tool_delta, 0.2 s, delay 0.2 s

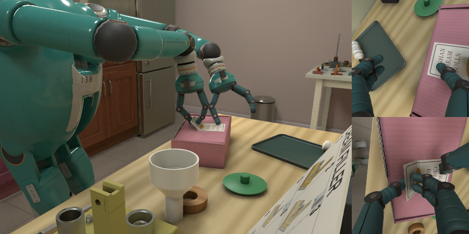R 61 304 958, 17 98 -5, 97 -18 -18, 7, tips 0 -13 145, 12 11 146, -12 11 146. L 188 290 964, 30 76 -57, -94 35 -3, 100, tips 0 59 146, 12 -58 147, -12 -58 147. Base. Camera 403, 0 30 95, 100 0 0

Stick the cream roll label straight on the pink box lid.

R499495502507500501501t500500500i500500500m500501500 L497502504501499501503t500503500i500499500m500500500 B500500500
